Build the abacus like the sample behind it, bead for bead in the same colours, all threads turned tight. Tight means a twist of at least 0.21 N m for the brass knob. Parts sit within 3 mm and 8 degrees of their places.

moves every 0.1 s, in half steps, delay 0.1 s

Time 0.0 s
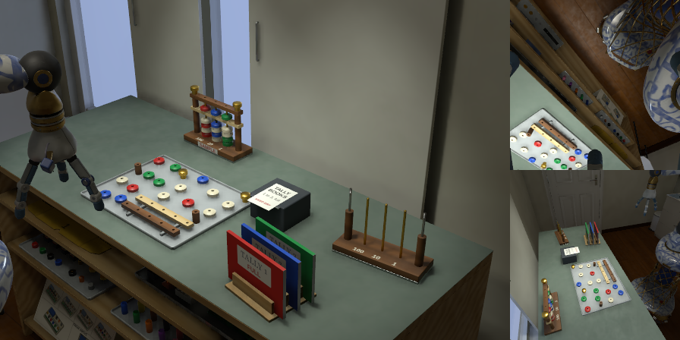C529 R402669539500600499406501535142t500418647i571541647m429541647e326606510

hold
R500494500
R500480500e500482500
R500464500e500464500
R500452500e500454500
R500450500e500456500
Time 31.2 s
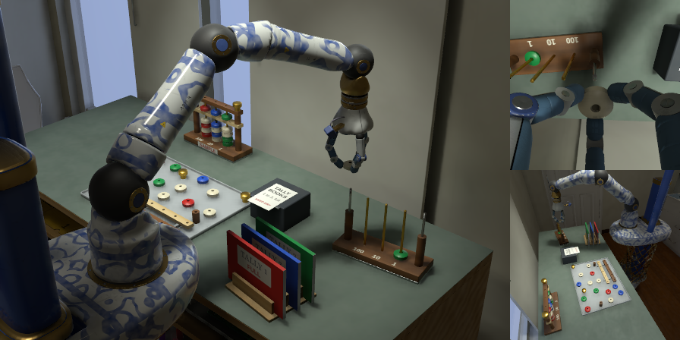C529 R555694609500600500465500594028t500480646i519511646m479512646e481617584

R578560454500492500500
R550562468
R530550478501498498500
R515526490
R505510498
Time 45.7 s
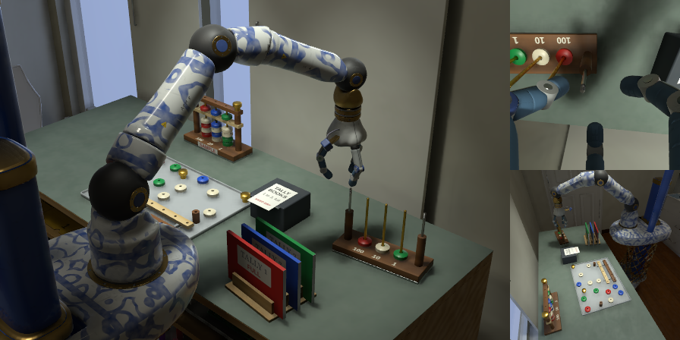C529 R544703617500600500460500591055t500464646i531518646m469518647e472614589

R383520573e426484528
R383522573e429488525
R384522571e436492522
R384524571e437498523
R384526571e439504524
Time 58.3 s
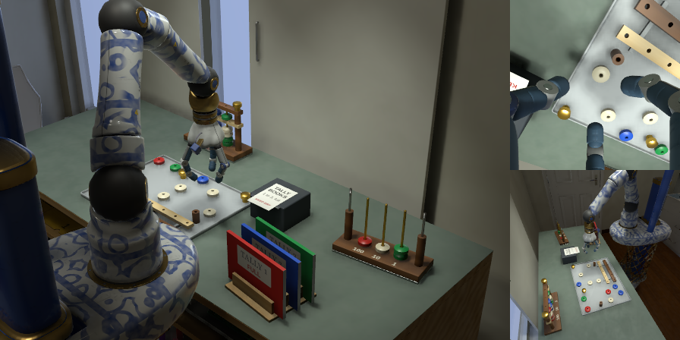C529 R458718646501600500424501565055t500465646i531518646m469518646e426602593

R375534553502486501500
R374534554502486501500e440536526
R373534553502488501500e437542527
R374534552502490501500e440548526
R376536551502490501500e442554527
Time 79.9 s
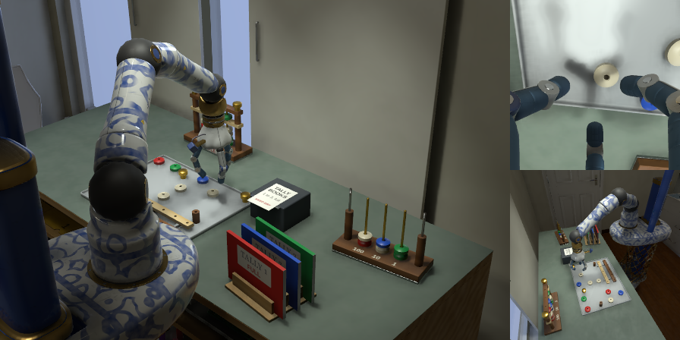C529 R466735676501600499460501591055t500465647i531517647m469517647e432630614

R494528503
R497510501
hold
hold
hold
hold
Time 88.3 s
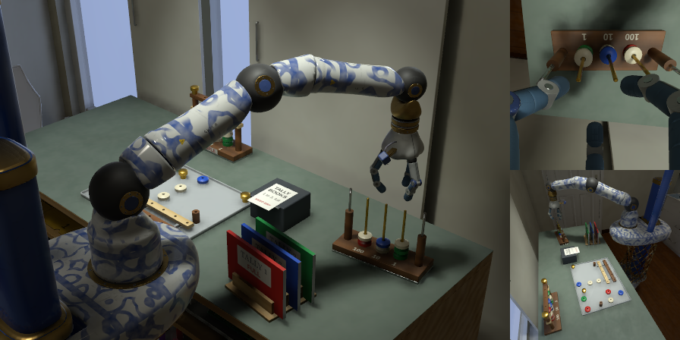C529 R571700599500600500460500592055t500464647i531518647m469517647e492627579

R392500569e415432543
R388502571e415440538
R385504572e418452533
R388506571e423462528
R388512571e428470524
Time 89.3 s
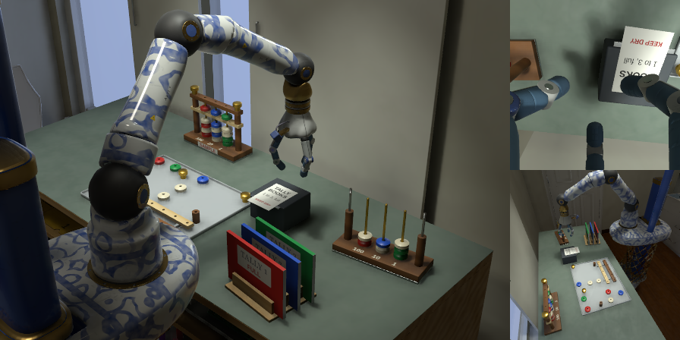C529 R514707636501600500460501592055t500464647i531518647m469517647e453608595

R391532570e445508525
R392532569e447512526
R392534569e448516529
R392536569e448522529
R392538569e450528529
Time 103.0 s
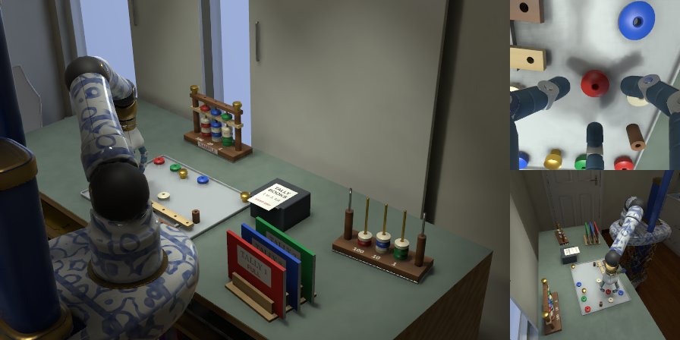C529 R407740685500600500460500592055t500465646i531518646m469518647e403639613

hold
hold
R503518499t500504500i496497500m505497499
R502536501
R502546501m505498500
R500538500t500504500i496498500m504498500
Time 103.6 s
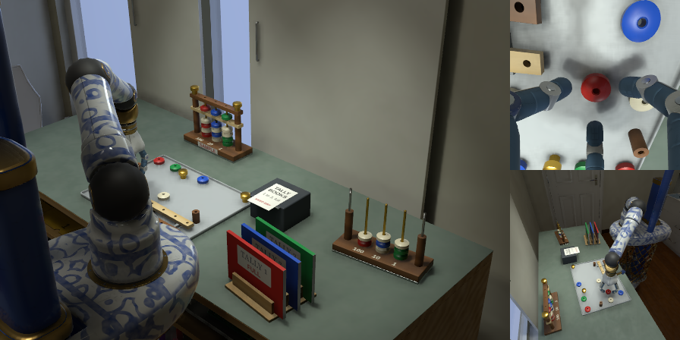C529 R407744685500600500460500592049t500468646i528516646m472516646e403641614

R501524498i496498500m503498500
Rt500504500i496498500m504498500
Rt500504500i496498500m504498500
Ri496498500m504498500
Rt500504500i496498500m504498500
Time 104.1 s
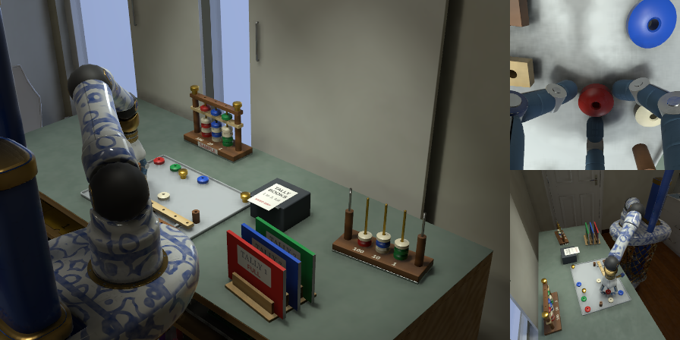C529 R407749685500600500460500592036t500474646i523513646m478513646e403644615

Rt500504500i496498500m504498500
Ri496498500m504498500
Rt500499500i499499499m501499499
R500500500t500503498i494496497m506496497
Rt500508497i489493495m511494495
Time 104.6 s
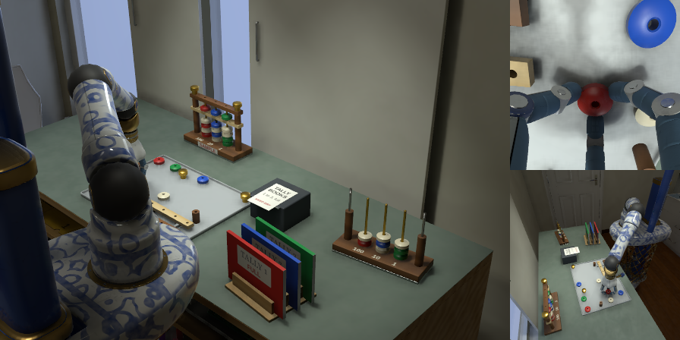C529 R407749685500600500460500592030t500476646i520511647m481511647e403644615

Rt500511496i487493494m513493494
Ri487493494
R504488497
R509466496
R532450483
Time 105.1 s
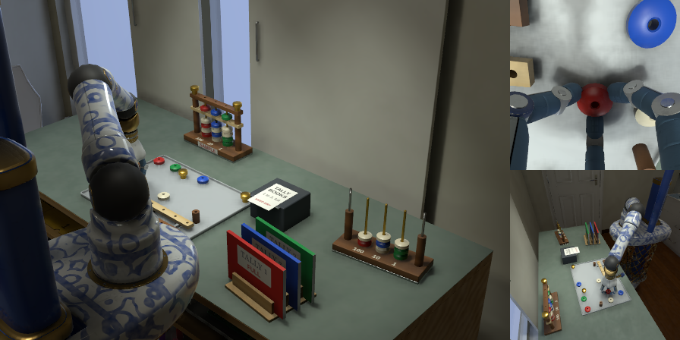C529 R408748685500600500460500592027t500478646i519511646m482510646e404642614

R568448467e521434482
R599450452e534426480
R613452443e546428479
R619454440e554432477
R622456439e556438476
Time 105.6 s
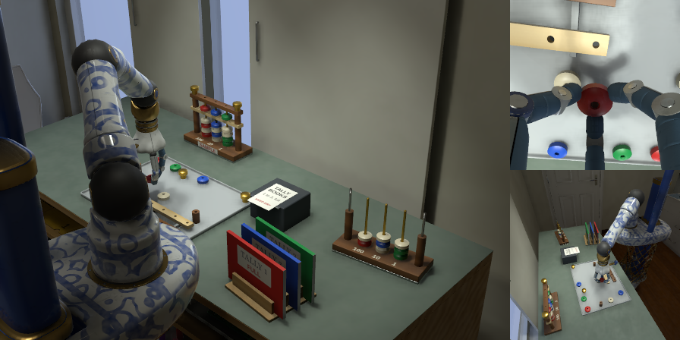C529 R429735675500600501460499592027t500478646i519511646m482510646e413623609

R625456438e559446475
R624458440e559452475
R623460437e559460475
R625460438
R624460440
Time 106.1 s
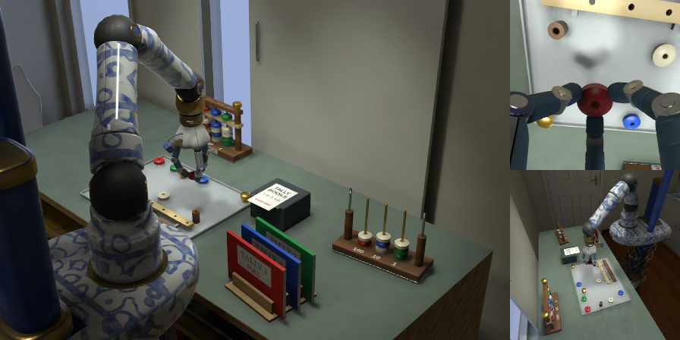C529 R460724658500600501460499592027t500478646i519511646m482510646e429611602

R624462440
R622464439
R622464439e556488481
R624464440e555494482
R624466440e558498482
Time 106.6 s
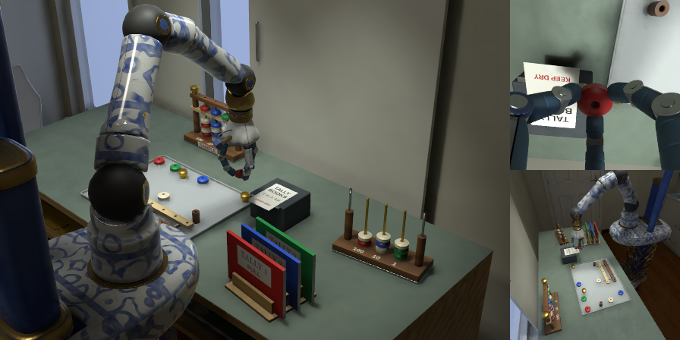C529 R489716644500600500460499592027t500478646i519511646m482510646e442606596

R625468438e562502482
R625470438e564508483
R625470438e568514485
R624470440e569518483
R625474438e573526483
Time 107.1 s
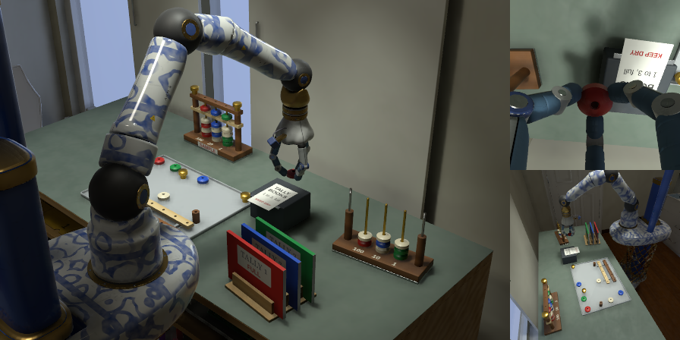C529 R521707628500600500460500592027t500478646i519511646m482510646e458607591

R627480439e579534481
R621488441e579542481
R613496443
R590510456
R562520470
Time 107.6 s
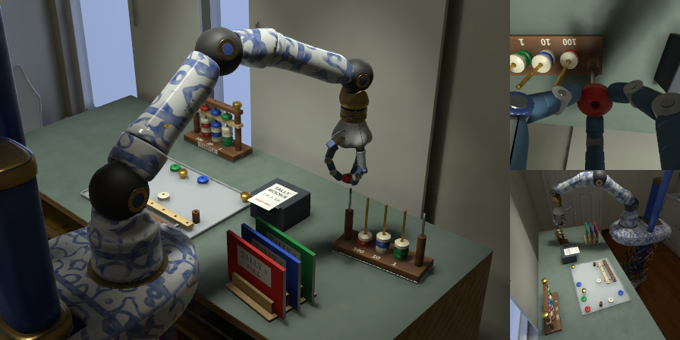C529 R555703611499600500460500592027t500478646i519511646m482510646e482620585

R531522485
R510510494
hold
R500500500
R500500500
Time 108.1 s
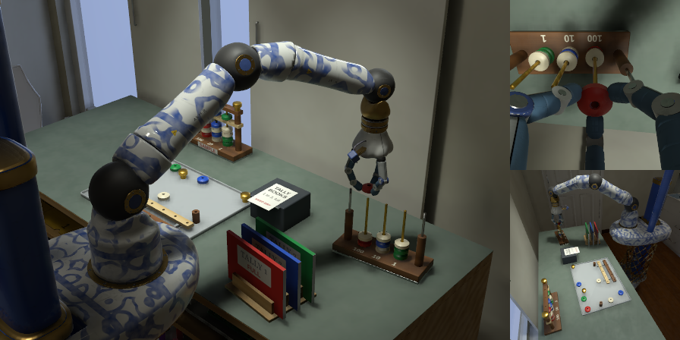C529 R561706608500600500460500592027t500478646i519511646m482510646e485623584

R500506500
R499518502
R499526502
R499526502
R500526500
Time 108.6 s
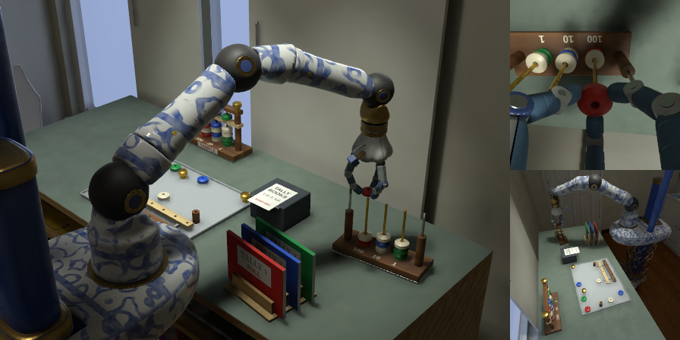C529 R561710608500600500460500592027t500478646i519511646m482510646e486624585

R500530500
R500538500
R500552500
R500562500
R500566500i488492494m512495495e509532512
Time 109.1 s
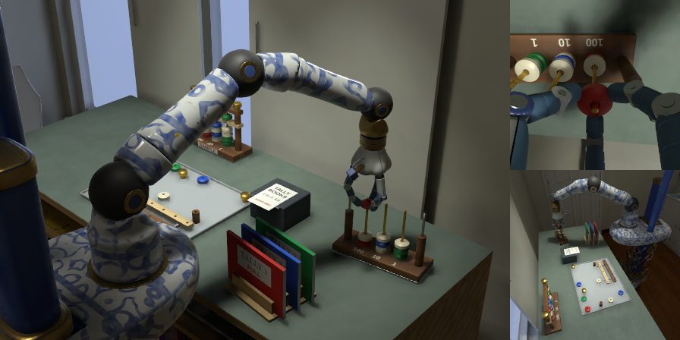C529 R561719608500600500460500592027t500478646i519511646m482510646e488628586

R498558499e507530513
R500544500
R500528500
hold
hold
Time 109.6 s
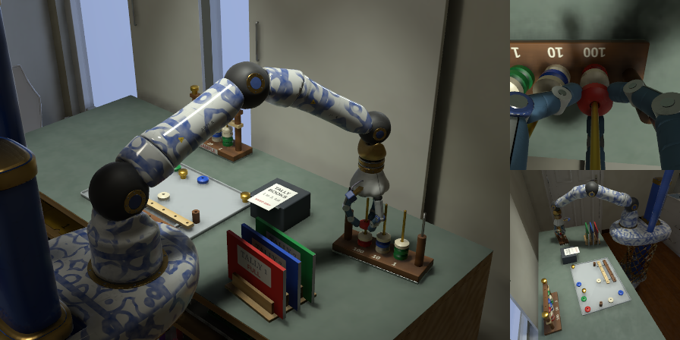C529 R561733608500600500460500592027t500478646i519510646m482511646e490635588

hold
hold
Rt500505498i493496497m506497498
R500498500t500501500i499500500m501500500
R501496498t500499500i501500500m499500500
Rt500498500i501501500m499501500
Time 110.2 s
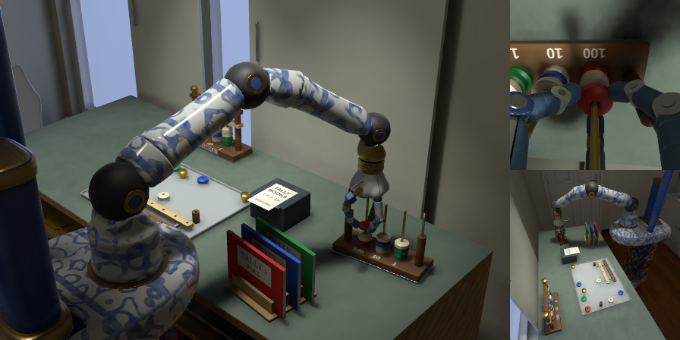C529 R561733608500600500460500592030t500477646i520511647m481511646e490634588

R500496500t500498500i502501500m498501500
R500492500t500497500m498501500
R500474500t500491500i508504500m492505500
R500448500t500490500i509505500m490505500
R500418500m491505500
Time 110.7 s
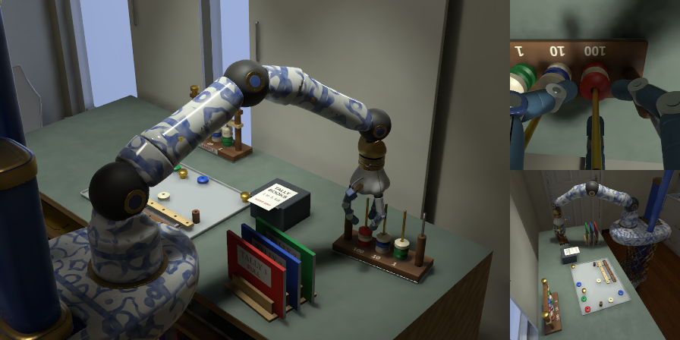C529 R561729608500600500460500592041t500470646i525514647m477514646e489633588

R500396500i504503500
R500394500
R495404502
R470432513
R442462527e448458515
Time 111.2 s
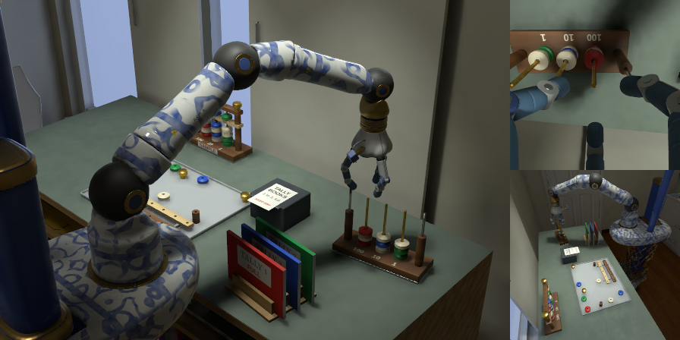C529 R559703609500600500460500592055t500465646i531517647m470518646e483620584

R412492545
R392510555
R382520558
R377520558
R376522560e423474520
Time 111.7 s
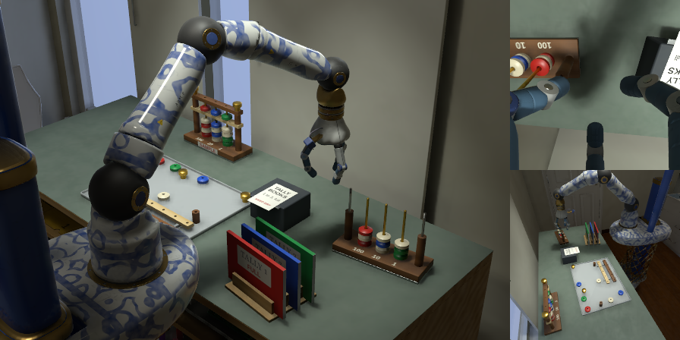C529 R531705623500600500460500592055t500465646i531517647m469518646e464609589

R376522560e428482520
R375524562e430486519
R379526559e437490516
R379528559e438496518
R379530559
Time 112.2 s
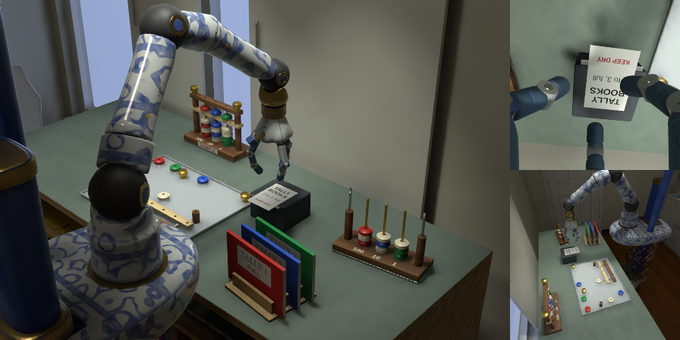C529 R500711639501600500460500592055t500465646i531517647m469518646e446605594

R377532558
R379532559
R379534559
R381536560e440526526
R380538557e436532529
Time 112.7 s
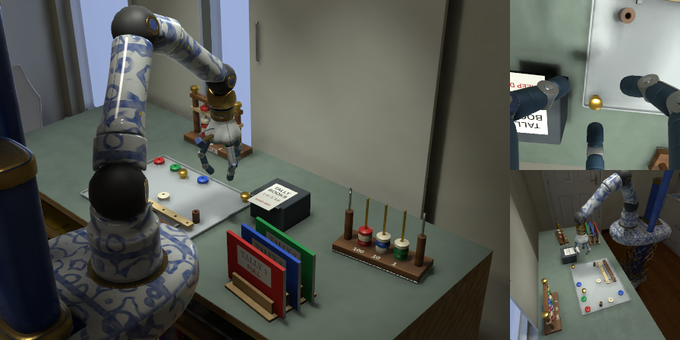C529 R471719653500600500460500592055t500465646i531517647m469518646e434607599

R382538558
R382540558
R384544557
R392548552
R412548545
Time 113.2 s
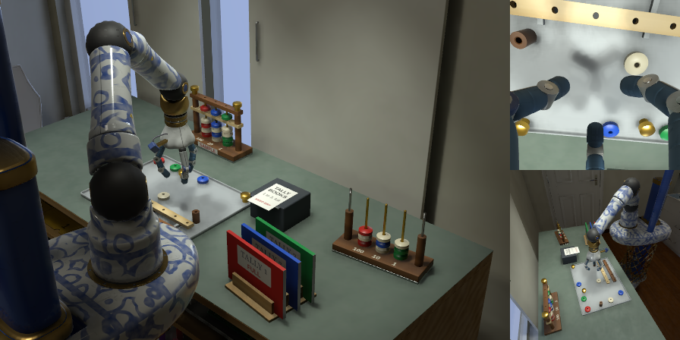C529 R438732669501600500460501592055t500465646i531518647m469518646e416620607

R443548528
R473544512e484536516
R494528503
hold
hold
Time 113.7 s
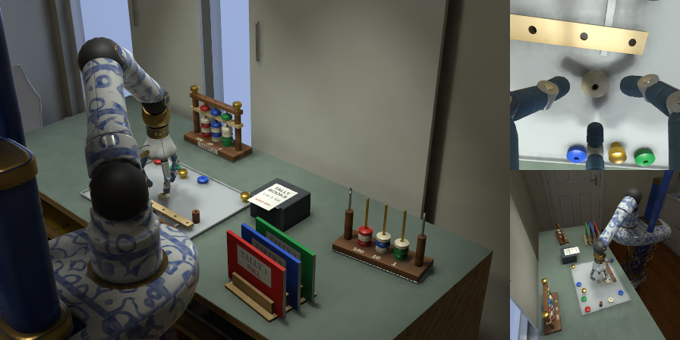C529 R430740674500600500460500592055t500465646i531518647m469518646e412628611

hold
R500518500t500502500i497499500m502499500
R500536500t500504500i495497500m504497500
R500544500
R500538500t500504500i496497500m504497500
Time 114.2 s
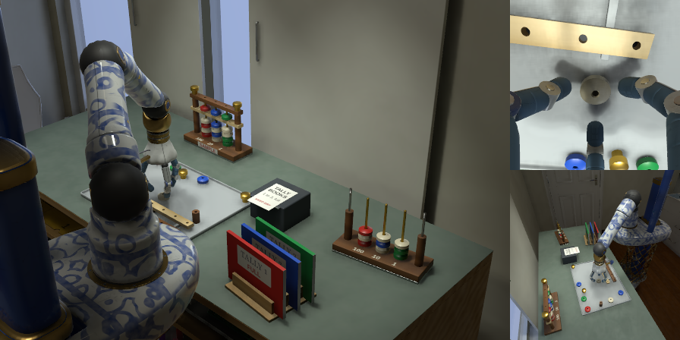C529 R430746674500600500460500592047t500468646i527516647m472516646e413631613

R500522500t500504500i495497500m504498500
Rt500504500m504498500
R500500500t500504500i495498500m504498500
Rt500504500i495498500m504498500
Rt500504500i495497500m504498500
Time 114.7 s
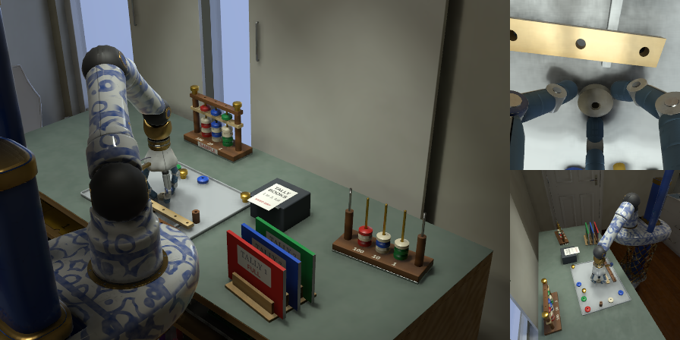C529 R430749674500600500460500592035t500474646i521512647m478513646e413633614

Rt500504500i495497500m504498500
Rt500504501i495497500m504498500
Rt500501500i497498499m502499499
Rt500504498i492496496m507496497
Rt500509496i488493493m513493494
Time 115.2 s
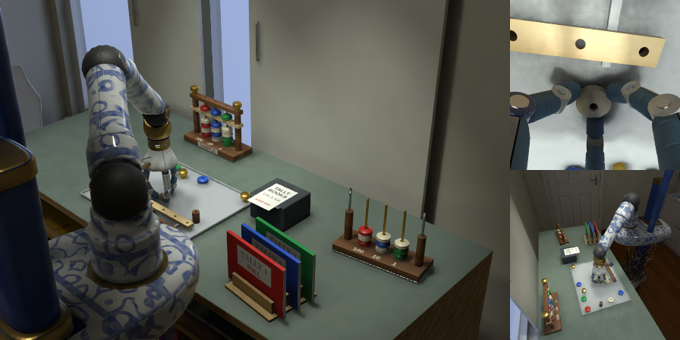C529 R430749674500600500460500592029t500476647i518510647m479512647e413633614

R503496499t500510495i487493492m514492493
R506476497i488493494m514492493
R516456491i488494494
R546446475
R580448457
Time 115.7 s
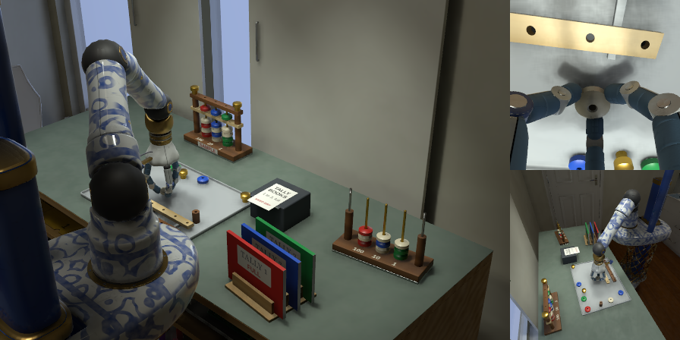C529 R434742671500600501460499592027t500477646i517509646m480511646e415627611

R605448446e547444476
R615448440e551448473
R613450439
R617452436
R619452437
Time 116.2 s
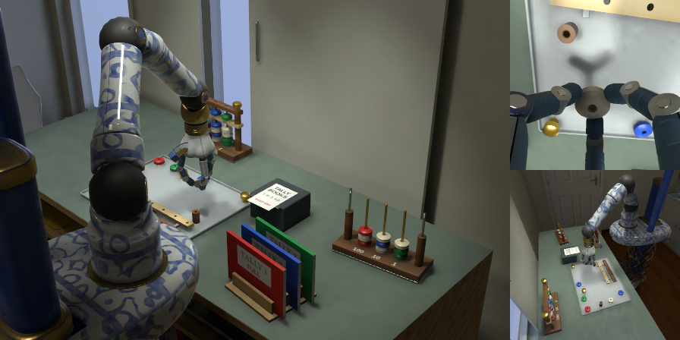C529 R463729656500600501460499592027t500477646i517509646m480511646e430613603

R616454438i487495494
R618454439e554476472
R619454437e551480473
R619456437e553486474
R618456439
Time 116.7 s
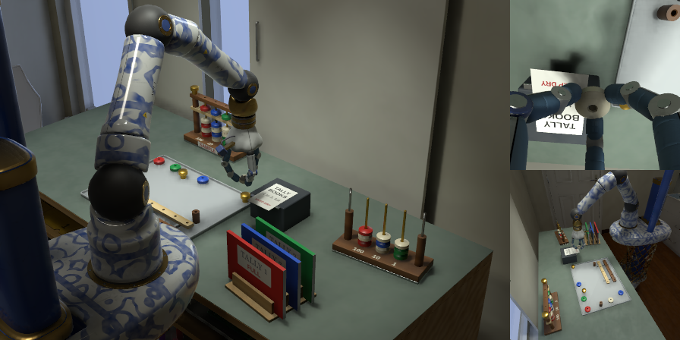C529 R490718641500600501460499592027t500478646i516509646m480511646e442607597

R619458440
R618460439
R619460437
R619462437e559512484
R620464438
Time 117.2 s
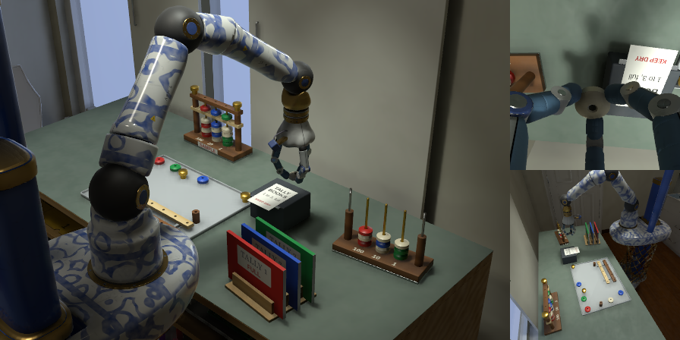C529 R521707625500600500460500592027t500478646i516509646m480511646e457605590

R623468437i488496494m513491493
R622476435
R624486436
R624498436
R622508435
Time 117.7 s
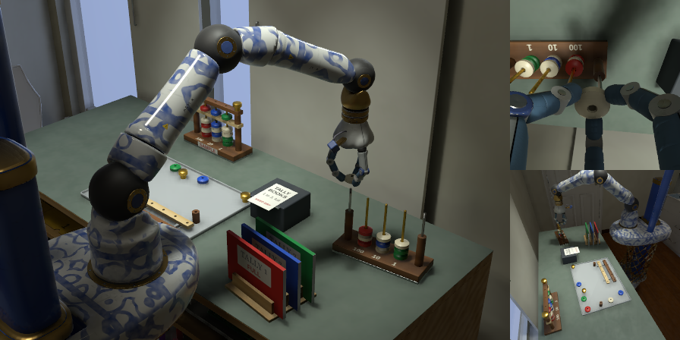C529 R553701608499600500460500592027t500478646i516510646m480511646e477613584

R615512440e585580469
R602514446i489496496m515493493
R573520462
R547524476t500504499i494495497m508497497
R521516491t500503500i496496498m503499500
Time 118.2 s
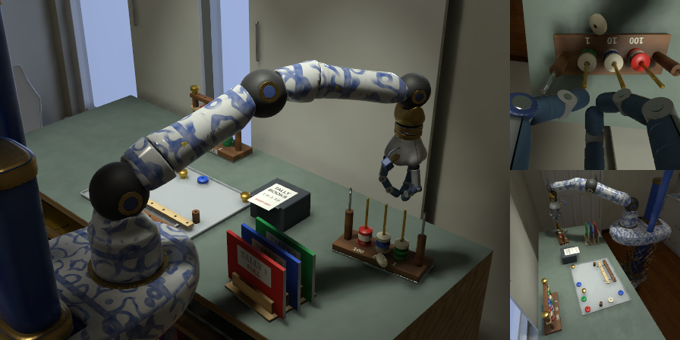C529 R578706593499600500460500592004t500486642i506505642m492504640e500636574

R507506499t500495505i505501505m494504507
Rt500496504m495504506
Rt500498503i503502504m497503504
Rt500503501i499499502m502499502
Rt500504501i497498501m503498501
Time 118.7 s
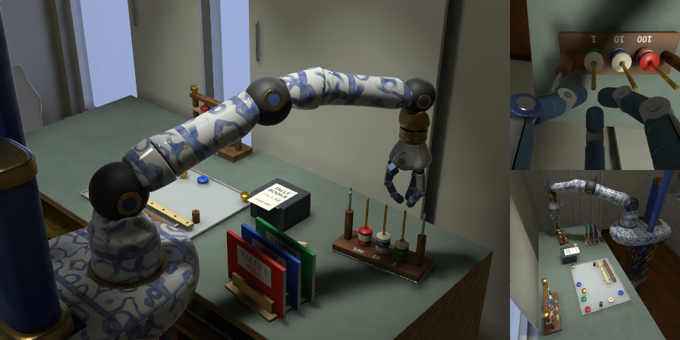C529 R579707593500600500460500592011t500484646i510506646m488507646e500637574

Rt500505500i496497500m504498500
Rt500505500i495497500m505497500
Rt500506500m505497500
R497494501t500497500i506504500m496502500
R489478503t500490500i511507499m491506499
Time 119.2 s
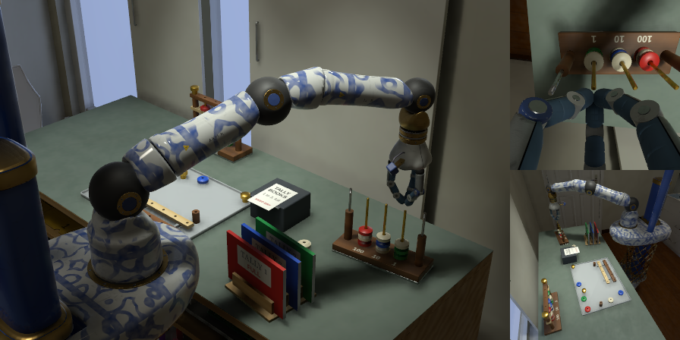C529 R579706593500600500460500592002t500490647i507504648m492504648e500637574

R472466510t500484500i515509499m486509499
R437466523t500482500i517510500m483510500
R406474535t500483500i516509500m484509500
R386480542
R378490545
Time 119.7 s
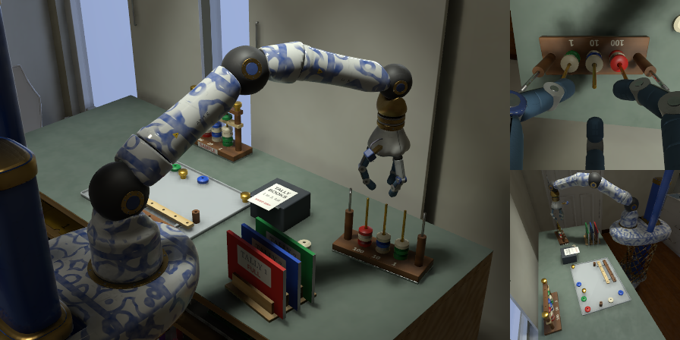C529 R562699600500600500460500592049t500466647i528516647m472516647e484617580

R378510543e411438524
R386536542
R402568538
R417592530
R430608523
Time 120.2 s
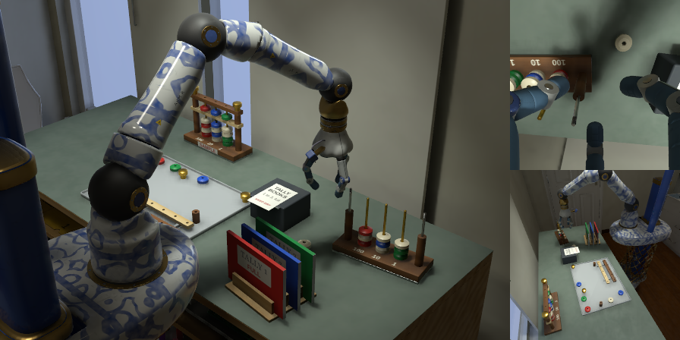C529 R536709610500600500460500592054t500464647i530517647m470517647e469608584

R441612520
R456608517e505538537
R471594511
R484572505
R495548502
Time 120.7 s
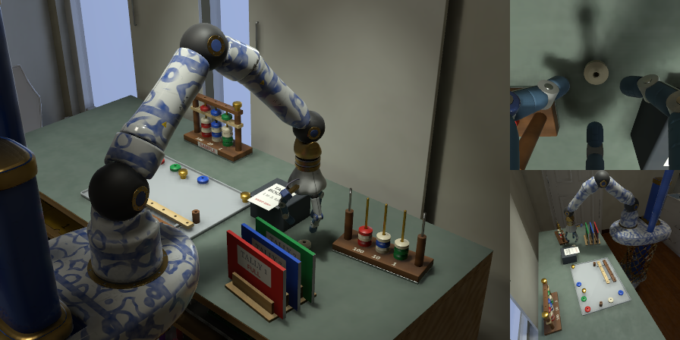C529 R524736614500600500460500592055t500464647i530517647m470517647e469615593

R500524500
hold
hold
R501510498t500502500i499499500m501499500
R499522497t500506500i496498500m504498500
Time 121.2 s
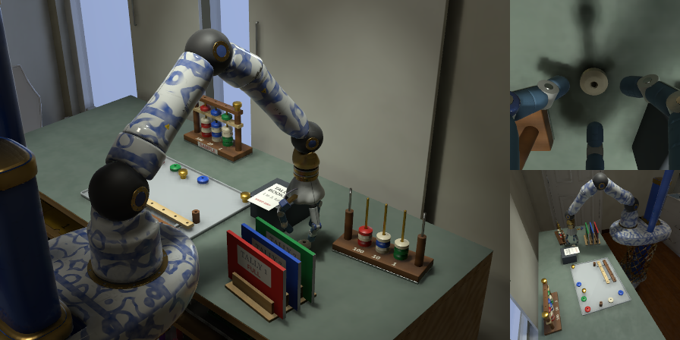C529 R524741614500600500460500592054t500465647i530517647m470517647e471619594

R499534497
R499538497t500506500i496498500m504498500
R501534498t500506500i496498500m504497500
R501526498t500506500i496498500m504497500
R500514500t500506500i496497500m504498500
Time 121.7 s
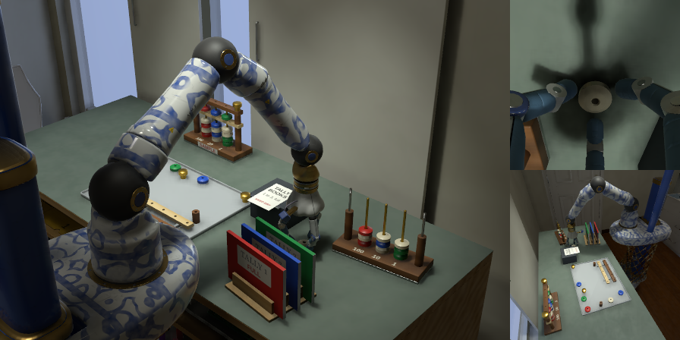C529 R524750614500600500460500592039t500474647i525514647m475514647e475624596

Rt500506500i496497500m504498500
Rt500506500i496497500m504498500
Rt500506500i496498500m504498500
Rt500501500i499500500m501500500
Rt500504497i494497497m506497497
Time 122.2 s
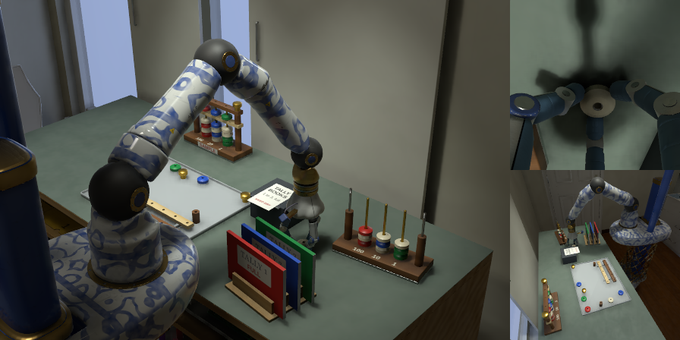C529 R524750614500600500460500592030t500481648i521512647m479512647e475625596

Rt500508496i488493495m511494495
Rt500511495i485491493m514492493
hold
hold
R500478500
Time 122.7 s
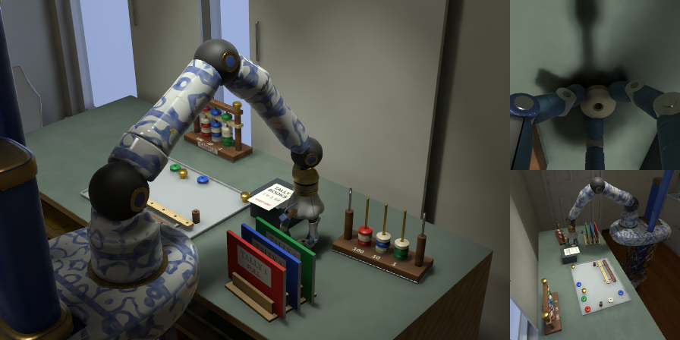C529 R524750614500600500460500592027t500482646i521512646m481511646e475625596

R503454499
R509426496m512494495e473460487
R518408492
R531392489
R543386485
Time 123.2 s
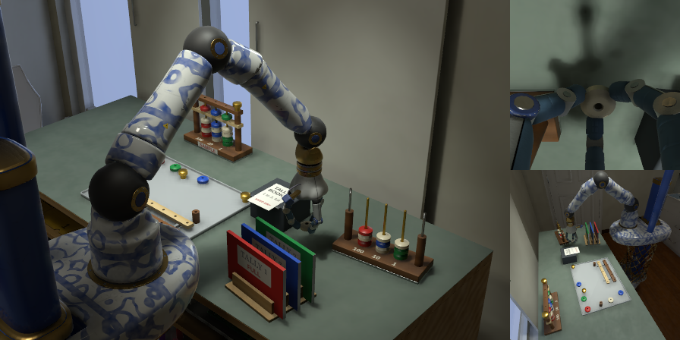C529 R527731613500600500460500592027t500482646i521512646m481511646e469614591

R549382481
R554386480
R563392477e509484475
R574404472
R593436467
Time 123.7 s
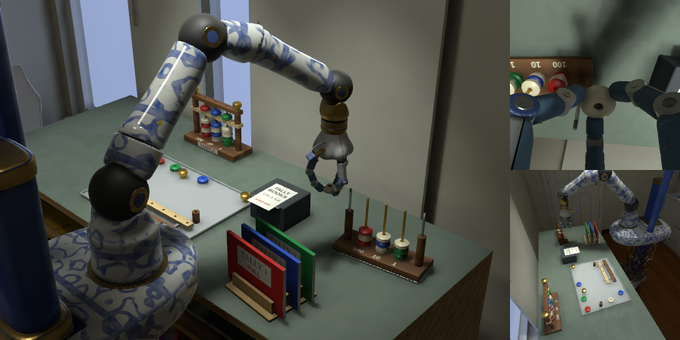C529 R542702607500600500460500592027t500482646i521512646m481511646e471608583

R609472459
R617502457
R617518457
R606524460
R593528467i485492493m513495495
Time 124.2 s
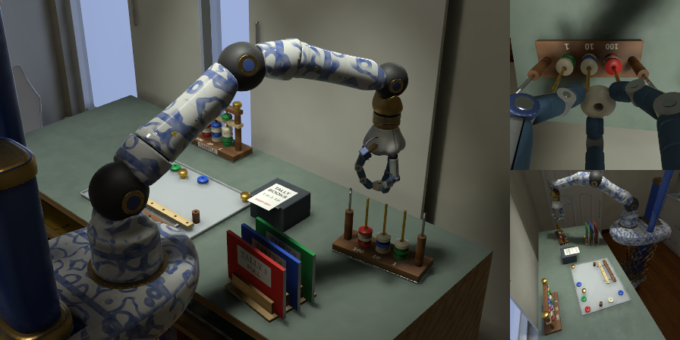C529 R570701596499600500460500592027t500482646i521512646m481511646e493625577

R565530476
R540530485
R519518494
hold
R502500501501500498500
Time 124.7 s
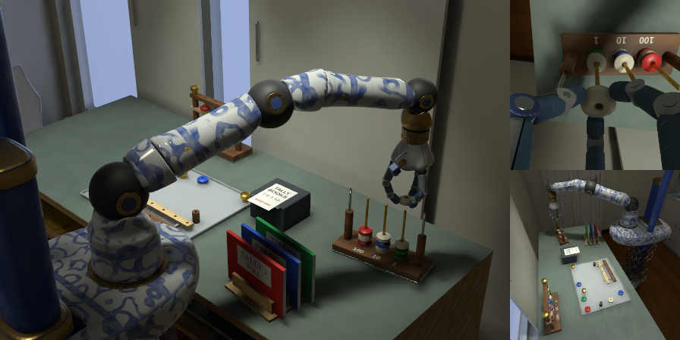C529 R580706592499600500460500592027t500482646i521512646m481512646e502638572

hold
hold
R499512502
R499524502
R499528502
